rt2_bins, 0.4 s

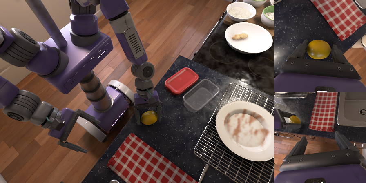R 443 -255 140, 65 21 -73, 30 -95 -1, 94. L 557 -57 31, 40 -43 -81, -73 -68 0, 79. Camera 698 -237 685, -35 35 -87, 80 59 -9

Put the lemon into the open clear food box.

0 128 128 128 128 128 128 0 140 147 165 126 132 139 50
